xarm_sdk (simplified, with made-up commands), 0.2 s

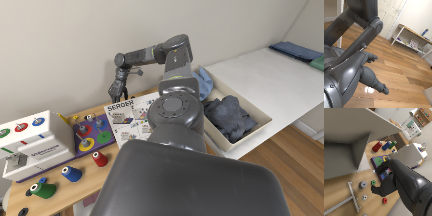R 330 -515 903, 0 1 -100, 18 98 1, 44, tips 15 17 124, 23 76 125, 7 77 126, -10 40 66, -22 39 60. L -83 334 553, -77 44 -47, 51 86 -3, 96, tips 15 12 123, 21 -106 124, 4 -106 125, -13 -107 122, -28 -104 102. Base. Head -77 49. Camera 11 -78 1432, 14 -64 -75, -98 -22 1
right.set_servo_cartesian([330.5, -514.8, 903.2, 179.6, -0.1, 169.5])
right.set_gripper_position(394)
right.move_thumb(15.4, 16.9, 124.2)
right.move_index(23.4, 75.9, 125.3)
right.move_middle(6.7, 76.8, 125.6)
right.move_ring(-9.8, 40.1, 66.0)
right.move_little(-21.5, 39.0, 59.5)
left.set_servo_cartesian([-82.6, 333.8, 552.5, -176.6, -62.1, 146.4])
left.set_gripper_position(850)
left.move_thumb(15.0, 12.0, 123.1)
left.move_index(21.1, -105.7, 124.2)
left.move_middle(4.0, -106.2, 125.3)
left.move_ring(-12.6, -106.9, 121.5)
left.move_little(-28.2, -104.4, 102.2)
base.move(0.0, 0.0, 0.0)
head.move(-77.3, 48.7)

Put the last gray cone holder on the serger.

right.set_servo_cartesian([327.9, -518.8, 853.1, 180.0, 0.1, 179.3])
right.set_gripper_position(397)
right.move_thumb(15.5, 16.6, 124.2)
right.move_middle(6.7, 77.1, 125.6)
right.move_ring(-9.8, 40.1, 66.2)
right.move_little(-21.3, 39.0, 59.5)
left.set_servo_cartesian([-82.6, 334.1, 552.3, -176.3, -62.2, 146.2])
head.move(-77.1, 48.7)
